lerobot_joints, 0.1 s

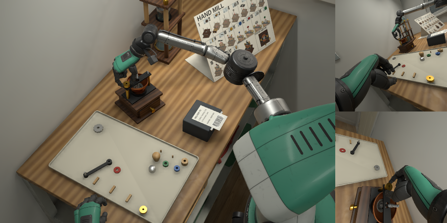R joints 116 58 -90 62 109 -70 -28, 648 -389 1018, 1 0 -100, 85 53 1, 11, tips 16 27 125, 16 63 125, 6 43 70, -9 40 63, -22 39 56. L joints 66 47 -43 94 114 -57 -36, 565 85 968, 1 -55 -83, -41 76 -51, 16, tips 15 -32 124, 21 -62 125, 4 -62 125, -13 -63 122, -28 -65 109. Torso joints 180. Base. Camera 256 473 2004, 16 -61 -78, -97 -25 -1
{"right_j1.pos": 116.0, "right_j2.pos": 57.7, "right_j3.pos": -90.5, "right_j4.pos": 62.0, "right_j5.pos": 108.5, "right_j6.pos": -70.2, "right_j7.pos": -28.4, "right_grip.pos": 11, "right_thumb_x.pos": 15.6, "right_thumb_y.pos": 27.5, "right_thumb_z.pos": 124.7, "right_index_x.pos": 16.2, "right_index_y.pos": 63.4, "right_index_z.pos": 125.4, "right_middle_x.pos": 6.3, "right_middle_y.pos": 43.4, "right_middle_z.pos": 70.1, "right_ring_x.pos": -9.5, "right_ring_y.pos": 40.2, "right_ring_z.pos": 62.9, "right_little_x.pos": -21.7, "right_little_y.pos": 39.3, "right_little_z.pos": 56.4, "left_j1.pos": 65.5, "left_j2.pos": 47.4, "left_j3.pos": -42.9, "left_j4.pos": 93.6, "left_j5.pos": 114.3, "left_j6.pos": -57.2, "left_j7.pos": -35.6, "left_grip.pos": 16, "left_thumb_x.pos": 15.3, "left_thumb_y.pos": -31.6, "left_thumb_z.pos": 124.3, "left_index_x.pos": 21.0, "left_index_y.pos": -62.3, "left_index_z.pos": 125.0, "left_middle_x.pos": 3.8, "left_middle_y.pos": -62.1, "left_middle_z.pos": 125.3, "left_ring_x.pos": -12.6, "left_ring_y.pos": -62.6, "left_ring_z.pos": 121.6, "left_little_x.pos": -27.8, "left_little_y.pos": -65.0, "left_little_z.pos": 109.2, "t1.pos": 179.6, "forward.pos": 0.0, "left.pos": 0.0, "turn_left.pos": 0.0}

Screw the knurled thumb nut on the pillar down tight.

{"right_j1.pos": 116.0, "right_j2.pos": 57.7, "right_j3.pos": -90.5, "right_j4.pos": 62.0, "right_j5.pos": 108.5, "right_j6.pos": -70.2, "right_j7.pos": -28.3, "right_grip.pos": 17, "right_thumb_x.pos": 17.6, "right_thumb_y.pos": 23.5, "right_thumb_z.pos": 124.7, "right_index_x.pos": 14.2, "right_index_y.pos": 68.4, "right_index_z.pos": 125.4, "right_middle_x.pos": 6.3, "right_middle_y.pos": 43.4, "right_middle_z.pos": 69.6, "right_ring_x.pos": -9.5, "right_ring_y.pos": 40.0, "right_ring_z.pos": 62.1, "right_little_x.pos": -21.5, "right_little_y.pos": 39.3, "right_little_z.pos": 56.5, "left_j1.pos": 65.5, "left_j2.pos": 47.3, "left_j3.pos": -42.9, "left_j4.pos": 93.6, "left_j5.pos": 114.3, "left_j6.pos": -57.2, "left_j7.pos": -35.6, "left_grip.pos": 16, "left_thumb_x.pos": 15.4, "left_thumb_y.pos": -31.4, "left_thumb_z.pos": 124.3, "left_index_x.pos": 21.0, "left_index_y.pos": -62.4, "left_index_z.pos": 124.8, "left_middle_x.pos": 3.9, "left_middle_y.pos": -62.6, "left_middle_z.pos": 125.0, "left_ring_x.pos": -12.6, "left_ring_y.pos": -63.1, "left_ring_z.pos": 121.7, "left_little_x.pos": -27.8, "left_little_y.pos": -64.2, "left_little_z.pos": 109.2, "t1.pos": 179.6, "forward.pos": -0.1, "left.pos": -0.1, "turn_left.pos": 0.0}
